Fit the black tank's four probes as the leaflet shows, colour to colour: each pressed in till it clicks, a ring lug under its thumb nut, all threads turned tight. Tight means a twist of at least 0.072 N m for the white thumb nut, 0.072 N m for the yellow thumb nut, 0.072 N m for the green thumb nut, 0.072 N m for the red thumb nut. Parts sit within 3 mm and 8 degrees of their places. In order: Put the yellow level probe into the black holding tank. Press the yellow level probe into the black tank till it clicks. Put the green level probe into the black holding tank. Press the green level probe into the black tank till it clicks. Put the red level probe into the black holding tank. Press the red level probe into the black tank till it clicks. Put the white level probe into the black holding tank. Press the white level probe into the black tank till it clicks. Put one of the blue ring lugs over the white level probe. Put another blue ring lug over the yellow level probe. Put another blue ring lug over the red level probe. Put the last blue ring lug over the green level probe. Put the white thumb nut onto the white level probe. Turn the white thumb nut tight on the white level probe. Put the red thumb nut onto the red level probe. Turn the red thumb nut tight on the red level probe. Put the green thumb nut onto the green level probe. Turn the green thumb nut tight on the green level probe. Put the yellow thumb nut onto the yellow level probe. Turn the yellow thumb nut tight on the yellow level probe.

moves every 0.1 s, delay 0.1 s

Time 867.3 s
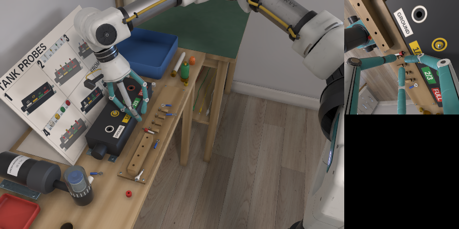C548 R478667401532594487480520596014t500480700i500500694m484510700e540579438

Ri481489489
Ri482489488
Ri482490487
Ri485492487
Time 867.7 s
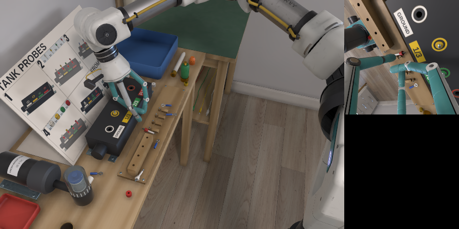C548 R478667401532594487480520596031t500480700i478487680m483510700e540579438

Ri489494489
Ri493496490
Ri496498492
Ri497498493
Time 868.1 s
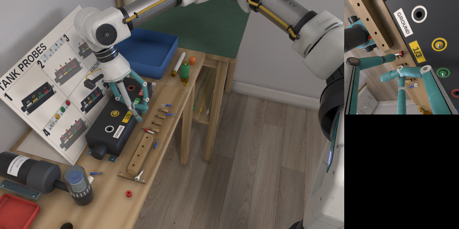C548 R478667401532594487480520596040t500480700i466481667m483510700e540579438

Ri498499492
Ri498499492
Ri498499492
R502507498i499500498
